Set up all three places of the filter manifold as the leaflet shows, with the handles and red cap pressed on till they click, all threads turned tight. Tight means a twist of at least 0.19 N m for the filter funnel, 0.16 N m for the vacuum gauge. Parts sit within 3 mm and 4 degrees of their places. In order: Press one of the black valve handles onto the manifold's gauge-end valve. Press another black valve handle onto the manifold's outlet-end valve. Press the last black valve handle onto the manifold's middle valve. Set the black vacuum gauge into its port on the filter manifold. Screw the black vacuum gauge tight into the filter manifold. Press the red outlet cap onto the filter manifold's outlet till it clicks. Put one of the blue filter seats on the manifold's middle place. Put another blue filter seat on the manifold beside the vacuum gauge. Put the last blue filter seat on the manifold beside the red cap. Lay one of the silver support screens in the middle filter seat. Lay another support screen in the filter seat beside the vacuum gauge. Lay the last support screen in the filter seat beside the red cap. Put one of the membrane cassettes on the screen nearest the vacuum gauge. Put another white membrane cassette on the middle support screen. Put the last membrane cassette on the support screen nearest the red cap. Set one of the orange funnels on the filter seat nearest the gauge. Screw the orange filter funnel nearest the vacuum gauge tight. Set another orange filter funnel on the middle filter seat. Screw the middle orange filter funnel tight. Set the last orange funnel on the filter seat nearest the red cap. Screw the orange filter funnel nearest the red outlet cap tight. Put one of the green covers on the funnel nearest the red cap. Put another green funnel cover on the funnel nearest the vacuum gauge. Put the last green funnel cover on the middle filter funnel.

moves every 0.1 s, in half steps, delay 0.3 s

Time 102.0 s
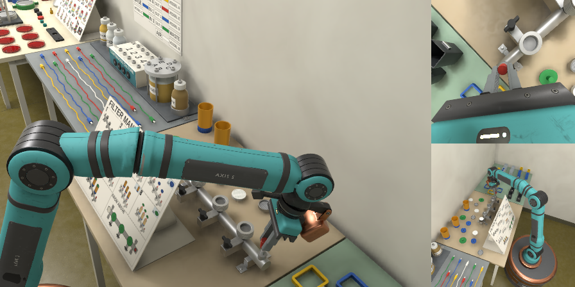C538 R540702408469595498494500600019

R498518498
R498520500
R498524500
R498524500
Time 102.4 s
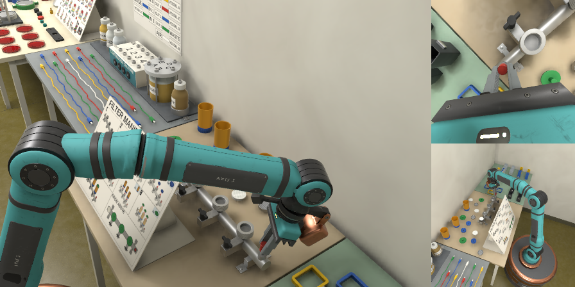C538 R540705408469595498494500600019

R498524498
R498530498
R498532498
hold
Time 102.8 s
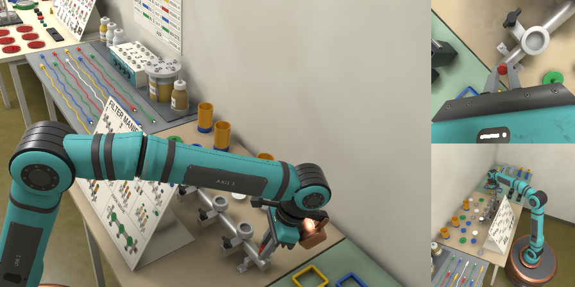C538 R540708408469595498494500600019

hold
hold
R498516500
R498504500
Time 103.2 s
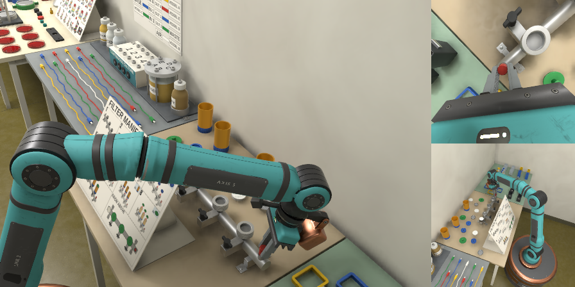C538 R540709408468595498494500600019

R498500500
R498500500500500498513
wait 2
R496494498
R496492498
R498484498
